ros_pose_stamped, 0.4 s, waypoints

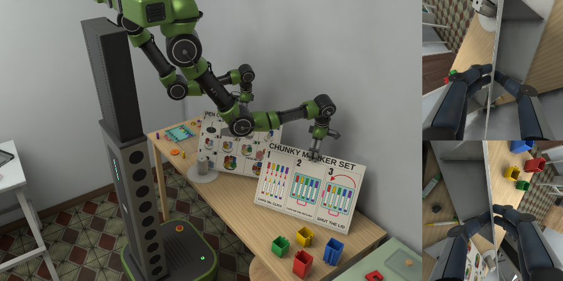R 534 -479 253, -42 -22 -88, -77 -42 48, 0, tips 0 -8 144, 12 7 146, -12 7 146. L 490 -38 249, -44 -33 -84, 66 52 -55, 0, tips 0 7 144, 12 -7 146, -12 -7 146. Base. Camera -472 -1254 1169, 44 70 -56, 83 -55 -3
right_pose: {position: {x: 0.5341, y: -0.4792, z: 0.2530}, orientation: {x: 0.834, y: -0.494, z: -0.127, w: 0.209}}
right_gripper: {position: 0.0000}
right_thumb: {thumb_x: 0.0000, thumb_y: -0.0075, thumb_z: 0.1444}
right_index: {index_x: 0.0115, index_y: 0.0065, index_z: 0.1464}
right_middle: {middle_x: -0.0115, middle_y: 0.0065, middle_z: 0.1461}
left_pose: {position: {x: 0.4895, y: -0.0379, z: 0.2488}, orientation: {x: -0.421, y: -0.861, z: 0.255, w: 0.128}}
left_gripper: {position: 0.0000}
left_thumb: {thumb_x: 0.0000, thumb_y: 0.0068, thumb_z: 0.1441}
left_index: {index_x: 0.0115, index_y: -0.0072, index_z: 0.1461}
left_middle: {middle_x: -0.0115, middle_y: -0.0074, middle_z: 0.1463}
base: {forward: 0.0000, left: 0.0000, turn_left: 0.000}

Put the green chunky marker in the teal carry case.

right_pose: {position: {x: 0.5225, y: -0.4859, z: 0.2550}, orientation: {x: 0.834, y: -0.496, z: -0.129, w: 0.206}}
right_thumb: {thumb_x: 0.0000, thumb_y: 0.0136, thumb_z: 0.1330}
right_index: {index_x: 0.0115, index_y: -0.0094, index_z: 0.1383}
right_middle: {middle_x: -0.0115, middle_y: -0.0092, middle_z: 0.1383}
left_pose: {position: {x: 0.4895, y: -0.0379, z: 0.2508}, orientation: {x: -0.417, y: -0.863, z: 0.255, w: 0.126}}
left_gripper: {position: 0.0008}
left_thumb: {thumb_x: 0.0000, thumb_y: -0.0126, thumb_z: 0.1331}
left_index: {index_x: 0.0115, index_y: 0.0104, index_z: 0.1374}
left_middle: {middle_x: -0.0115, middle_y: 0.0100, middle_z: 0.1378}
base: {forward: -0.0001, left: -0.0003, turn_left: 0.000}
